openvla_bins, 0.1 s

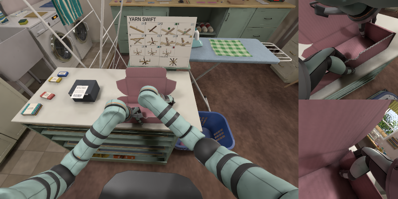R 92 35 655, 8 53 84, 90 -40 16, 28, tips 14 18 104, 18 59 106, 4 57 106. L -38 107 605, 40 72 57, -4 63 -78, 0, tips 13 -29 105, 16 -39 103, 4 -40 100. Base. Camera 552, 0 -63 -78

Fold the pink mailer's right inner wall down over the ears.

128 123 122 127 123 127 145 128 130 128 128 128 128 128 128 128 128 128 128 128 128 128 0 128 128 128 128 128 128 128 128 128 128 128 128
